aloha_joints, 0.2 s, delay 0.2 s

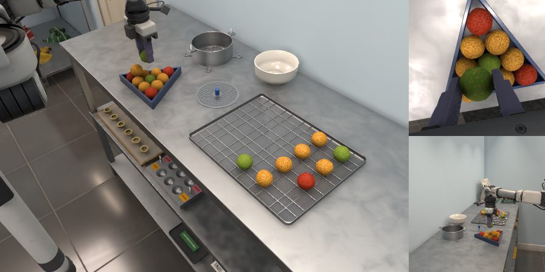R joints -76 96 86 115 84 91 150, 663 143 947, 0 1 -100, -15 -99 -1, 38. Torso joints 642. Base. Camera 116 -661 1495, 50 52 -69, 68 -73 -6
[-1.332, 1.673, 1.508, 2.003, 1.459, 1.586, 2.617, 0.34, 0.642, 0.000, 0.000, 0.000]

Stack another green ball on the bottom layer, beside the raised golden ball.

[-1.335, 1.649, 1.547, 2.013, 1.498, 1.560, 2.613, 0.31, 0.642, 0.000, 0.000, 0.000]
